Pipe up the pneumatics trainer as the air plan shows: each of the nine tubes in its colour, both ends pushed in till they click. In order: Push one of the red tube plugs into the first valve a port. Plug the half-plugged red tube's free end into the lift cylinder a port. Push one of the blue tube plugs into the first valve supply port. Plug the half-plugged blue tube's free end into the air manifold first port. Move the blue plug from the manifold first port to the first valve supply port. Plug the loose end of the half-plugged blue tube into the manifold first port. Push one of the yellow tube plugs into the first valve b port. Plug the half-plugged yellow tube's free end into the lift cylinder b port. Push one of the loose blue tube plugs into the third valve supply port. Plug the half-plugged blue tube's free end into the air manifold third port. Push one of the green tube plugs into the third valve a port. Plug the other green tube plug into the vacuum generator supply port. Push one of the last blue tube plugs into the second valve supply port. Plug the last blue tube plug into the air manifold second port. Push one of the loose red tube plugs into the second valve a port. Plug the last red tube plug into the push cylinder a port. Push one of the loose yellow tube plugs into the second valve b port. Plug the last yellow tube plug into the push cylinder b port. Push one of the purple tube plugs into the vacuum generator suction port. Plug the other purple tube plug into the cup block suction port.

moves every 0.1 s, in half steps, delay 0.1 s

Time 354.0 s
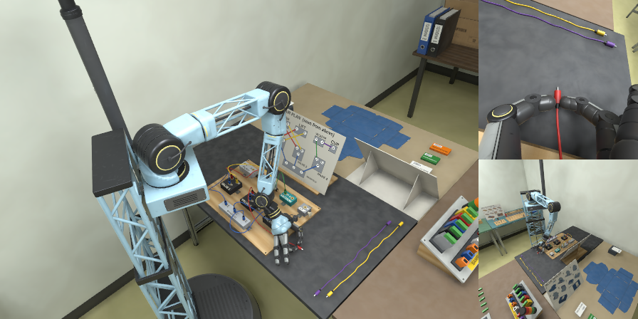C541 R527844488549572451441486420005t500483658i530621660m500512660r470621660e510685553

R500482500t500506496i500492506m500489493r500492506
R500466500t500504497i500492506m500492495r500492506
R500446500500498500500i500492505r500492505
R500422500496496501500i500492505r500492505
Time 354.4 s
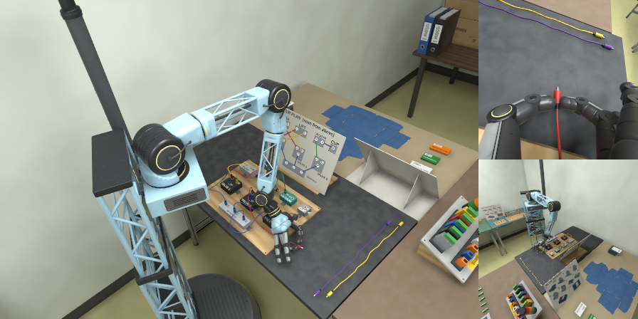C541 R527841488549572451441486420005t500483658i530613666m500512660r470613666e510681553

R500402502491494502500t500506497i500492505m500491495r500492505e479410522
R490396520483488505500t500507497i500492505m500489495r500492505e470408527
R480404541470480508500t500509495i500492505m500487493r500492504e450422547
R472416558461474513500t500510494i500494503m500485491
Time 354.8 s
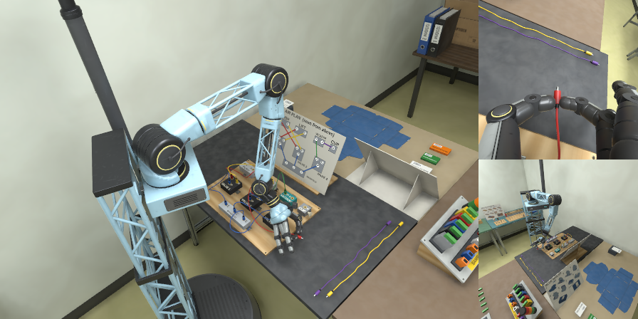C541 R526820491551570449448478418005t500483658i530602673m500512660r470602673e505660558

R466426569457472514500t500511493m500483489r500496502
R462440578454470516500t500513493m500481488r500496501
R460456582454470518500t500513492i500498501m500480487r500497501
R459470586453470519500i500497501
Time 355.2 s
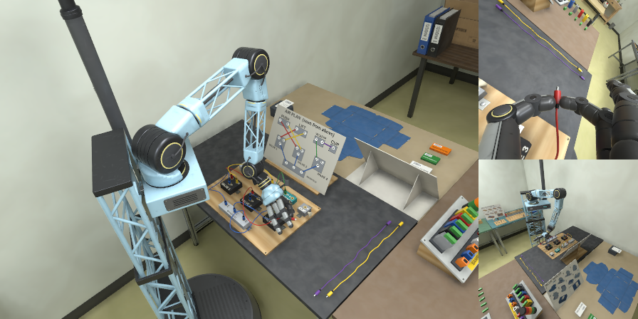C541 R519805505555559441469449420005t500484658i530597675m500512660r470595676e485652575

R455480595453468521500
R452484603453464523500
R448490612452462527500
R445494618452460529500
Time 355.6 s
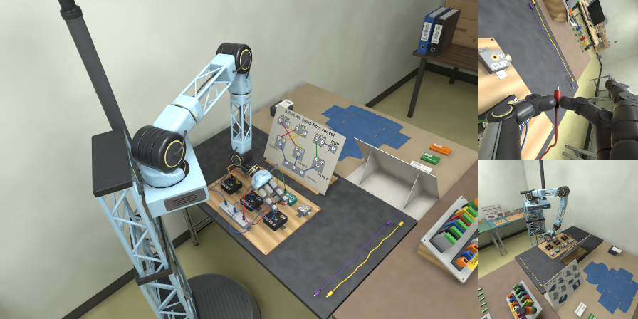C541 R511800522561550438494425434005t500484658i530594676m500512660r470595676e474652582

R444498620453458530500
R444498620455458530500
R446500620457458530500
R448502618459458531500
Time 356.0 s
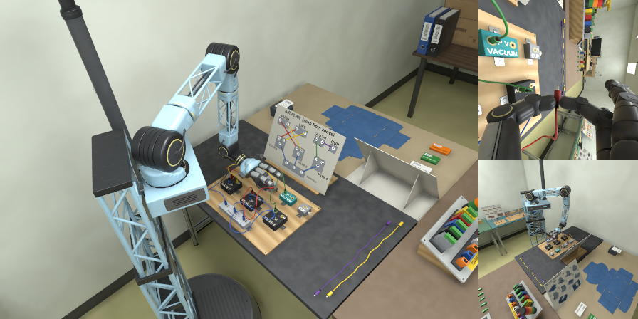C541 R500799546569543441527410465005t500484658i530594676m500512660r470595676e463654588

R448502618461456533500
R450502619461456535500
R452504619461458535500
R453506617461458535500e471504511
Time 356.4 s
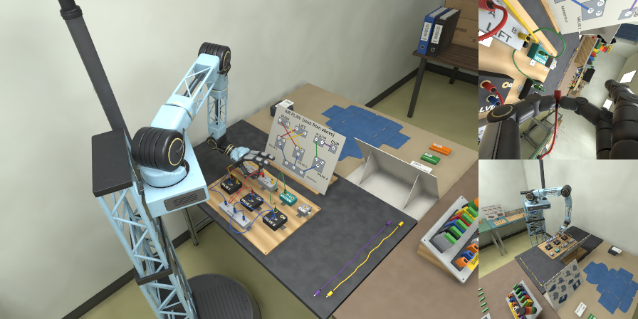C541 R489799571575544451553415504005t500484658i530594676m500512660r470595676e454655592

R455508618460460537500e480508508
R457512614460462539500e489512506
R461518607462464539500
R464526601464464540500
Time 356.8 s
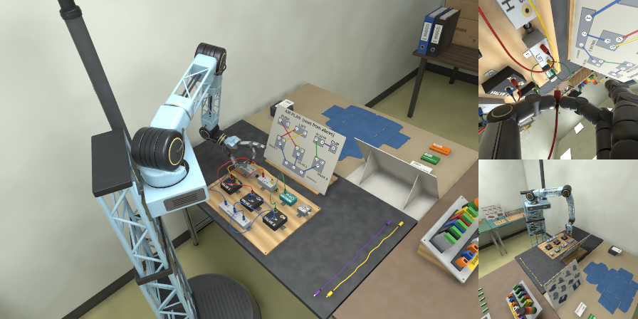C541 R480801596575551458566439544005t500484658i530594676m500512660r470595676e450657594

R467536597464464540500
R470548590466466538500
R475562579468468537500
R479568565473470533500
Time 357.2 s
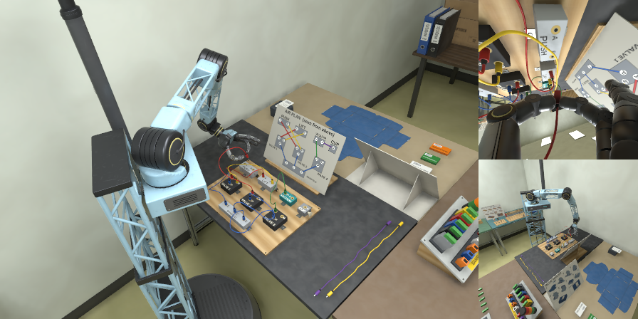C541 R472809618568561460563478575005t500484658i530594676m500512660r470595676e451669595

R485568546481476525500
R493558527489484516500
R496542511494492509500
R500524502
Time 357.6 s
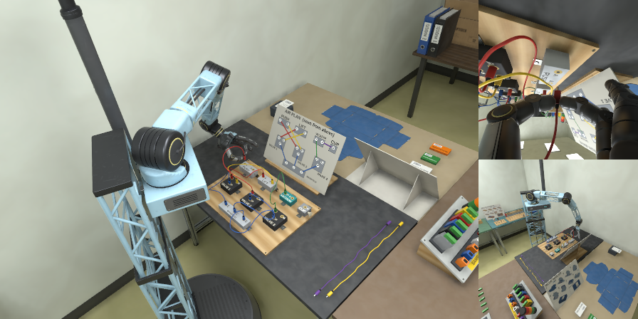C541 R469821627564566461553498585005t500484658i530594676m500512660r470595676e451680595

R500510498m500482489
Rt500509495i500499501m500487493r500498501
Rt500506496m500491495
Ri500499500r500499501
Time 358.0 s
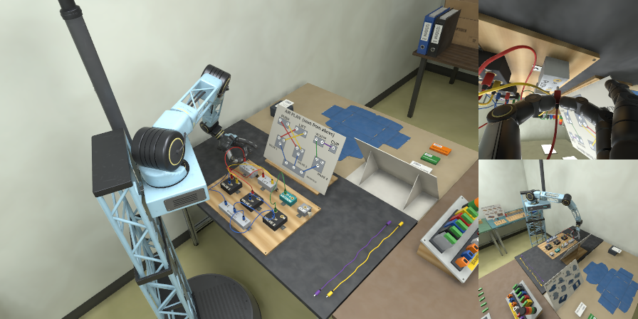C541 R469824627564567461552500585005t500484658i530594677m500512660r470594676e451682595

hold
R500500500i500501499r500501500
hold
hold
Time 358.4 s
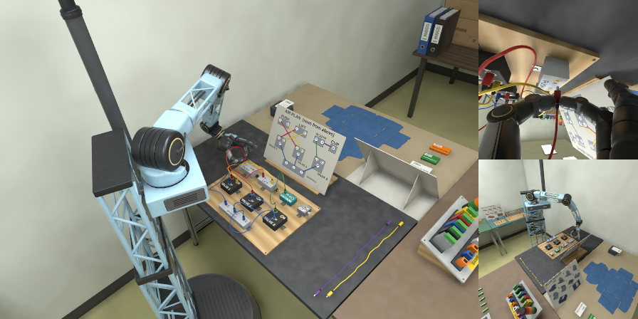C541 R469824627564567461552499585005t500484658i530594676m500512660r470594677e451682595

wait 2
R500502498
R498506498
R498508498498500500500
R498508500
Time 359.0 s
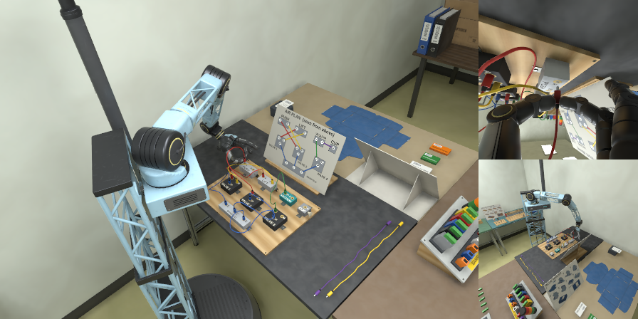C541 R468825627564567461552500585005t500484658i530594676m500512660r470594677e451683595

R500508500
R500510498
R500510498
R500508500
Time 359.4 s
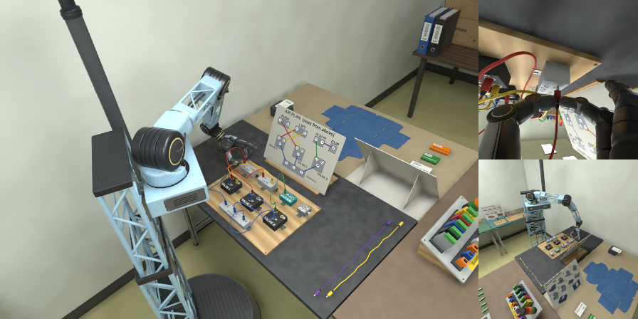C541 R468827627564566461552500585005t500484658i530594676m500512660r470594677e450685595

R500508500t500507497m500489494
Rt500508496m500486493
R500506500t500510495m500484491
R500506500t500511494m500482490
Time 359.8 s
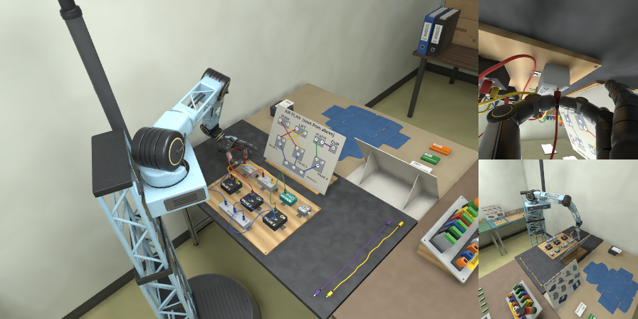C541 R468828627564566461552500585005t500483658i530594676m500512661r470594677e450687595

R500506498t500513493m500481488
R500506498t500514491m500479486
R500508498
R500510498
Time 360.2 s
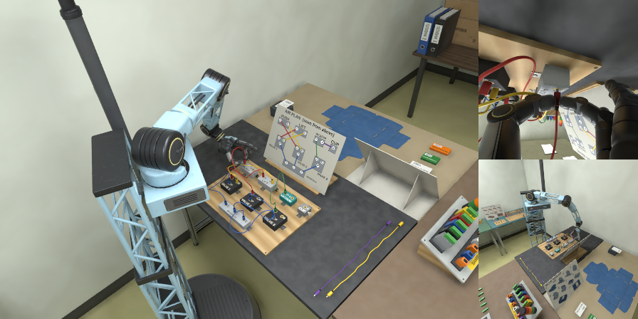C541 R468829627564566461552500585005t500483658i530594676m500512660r470594677e450687595

R500510498
Re491502502
hold
hold
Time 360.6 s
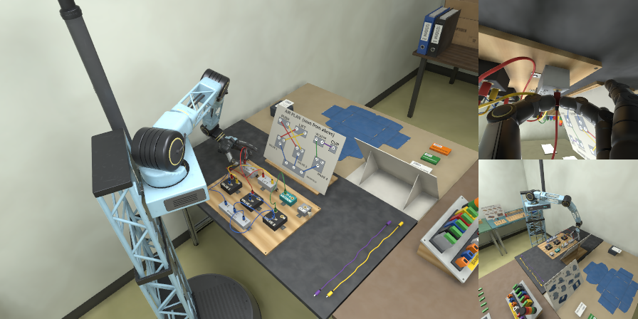C541 R468829627564566461552500585005t500483658i530594676m500512660r470594677e449687595

hold
hold
hold
hold
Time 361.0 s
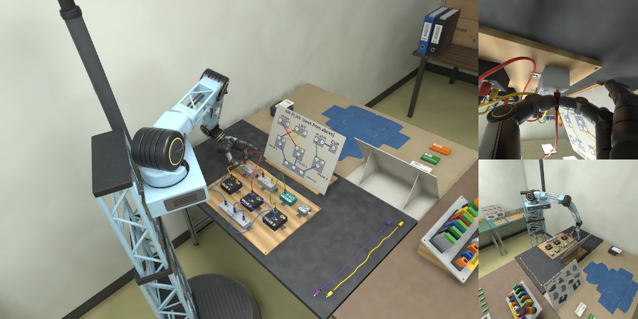C541 R468829627564566461552500585005t500483658i530594676m500512660r470594677e449687595

hold
hold
hold
hold
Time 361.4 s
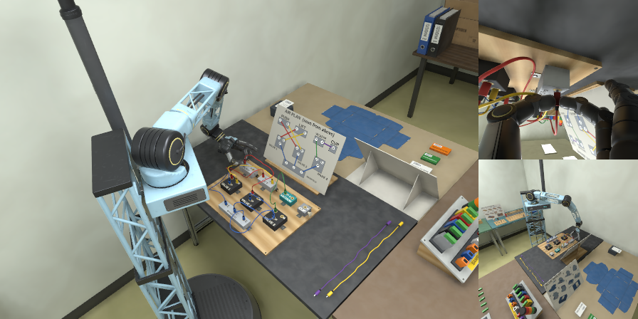C541 R468829627564566461552500585005t500483658i530594676m500512660r470594677e449687595

hold
hold
hold
hold
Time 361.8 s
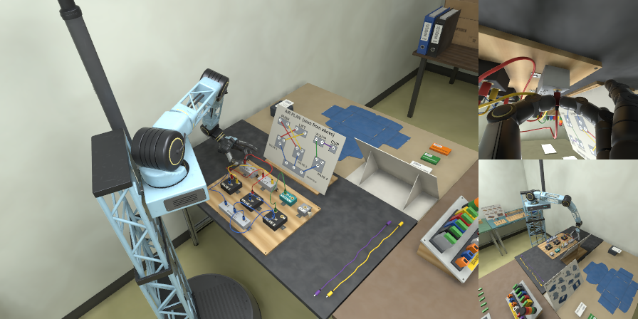C541 R468829627564566461552500585005t500483658i530594676m500512660r470594677e449687595

hold
hold
hold
hold
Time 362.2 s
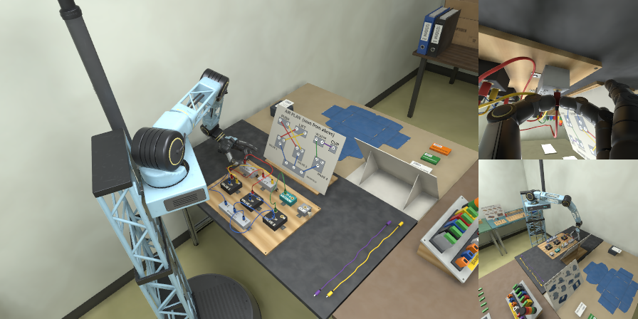C541 R468829627564566461552500585005t500483658i530594676m500512660r470594677e449687595

hold
R500506500t500514492i500502499m500480487r500502499
R500504500t500508495i500512494m500488492r500512494
R500502500t500501498i500522488m500499497r500517491
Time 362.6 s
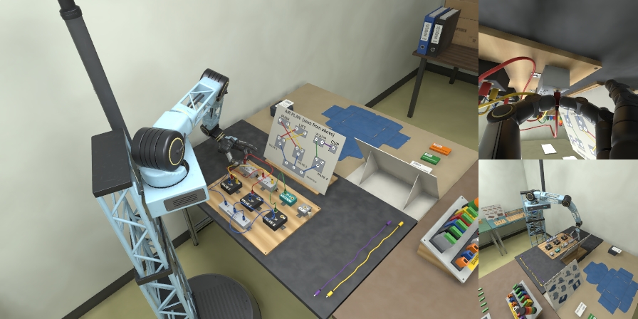C541 R468829627564566461552500585005t500483658i530597675m500512660r470598675e449687595

R500500498t500498500i500522487m500505500r500526483
R502498498504500503500t500497500i500516489m500506500r500519486
R503498496505500507500t500497500i500511491m500506501r500510492
R505498495506500509500t500498500m500502500r500505496
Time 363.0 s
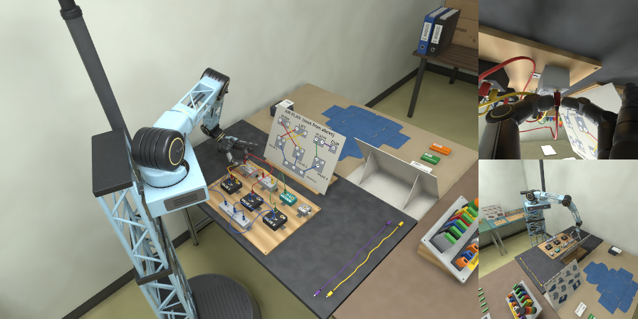C541 R469829627562568462552500585012t500481658i530621660m500517660r470621661e451685595

R507500495506498511500r500505496
R507500495506498511500r500503497
R505500495504500509500
Rr500502498
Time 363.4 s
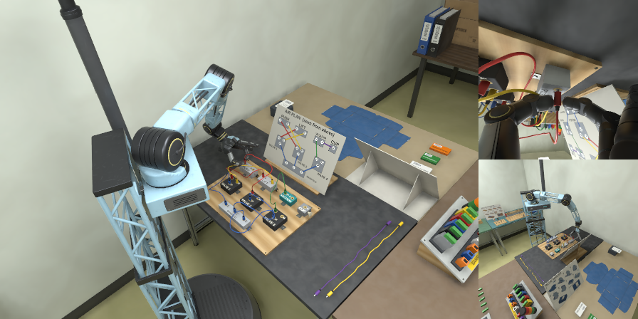C541 R470829626558573465551500586013t500480658i530624657m500517660r470623659e455682593

hold
hold
Rt500504500m500497500r500502498
Rt500505500m500495500
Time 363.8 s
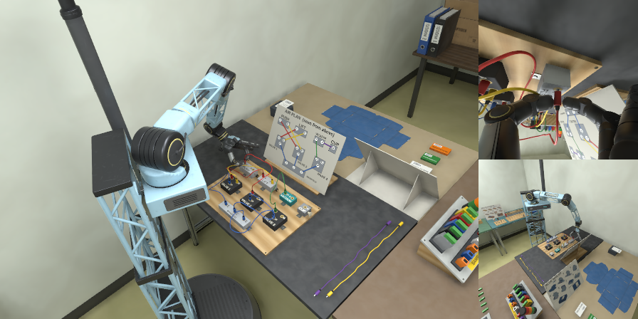C541 R470829626557574465552500586013t500480658i530625657m500517660r470623659e457681593

Rt500502500
Rt500502499m500496498
Rt500507496i500497503m500489494r500499500
Rt500512493i500493506m500482489r500496503
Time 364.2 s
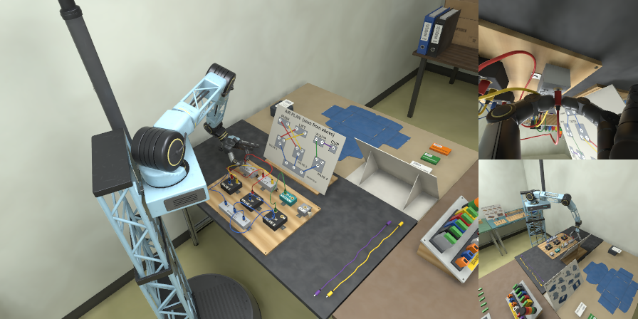C541 R470829626557574465552500586009t500483658i530625657m500515660r470621660e457681593

Rt500513493i500492506m500480488r500493505
R500500500i500492506r500495504
R502502500i500492506r500497502
R502504500i500492505m500480488r500499501
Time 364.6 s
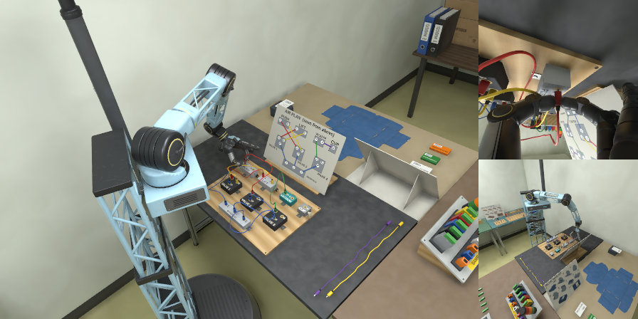C541 R470829626557574465552500586006t500484657i530615665m500513659r470610669e457681593

R500508500i500492505
R500510500i500492505r500497502
R500512500i500492505r500498501
R502516500i500492505
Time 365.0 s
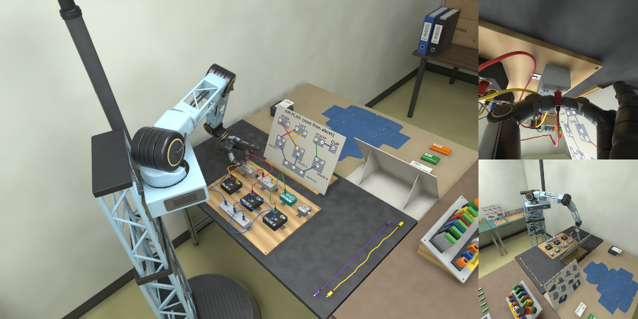C541 R470829626557574465552500586006t500484657i530604672m500513659r470607671e456682593

R502518500i500494503r500498501
R502518500r500496502
R502514500
Ri500497501m500481489r500496502
